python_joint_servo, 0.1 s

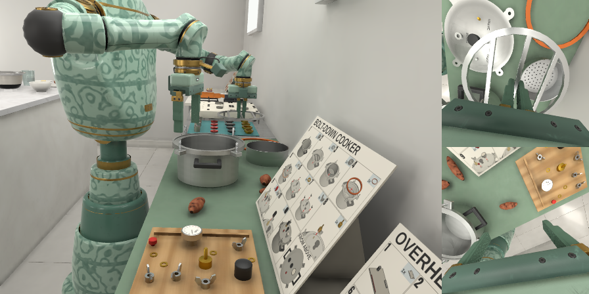R joints 71 66 -69 114 119 -114 84, 409 -327 249, 0 0 -100, -1 -100 0, 110. L joints 59 45 -64 105 107 -118 19, 440 230 176, 0 1 -100, 96 27 0, 7. Torso joints 414. Base. Camera 689 -1120 422, -23 94 -27, 97 25 4
right.servo_j([1.236, 1.151, -1.205, 1.990, 2.081, -1.992, 1.468])
right.gripper.move(0.110)
left.servo_j([1.030, 0.786, -1.122, 1.838, 1.859, -2.064, 0.328])
left.gripper.move(0.007)
torso.move(0.414)
base.move(0.000, 0.000, 0.000)

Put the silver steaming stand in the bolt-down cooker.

right.servo_j([1.235, 1.152, -1.204, 1.991, 2.081, -1.991, 1.467])
left.servo_j([1.126, 0.666, -1.214, 1.870, 1.930, -2.121, 0.534])
left.gripper.move(0.000)
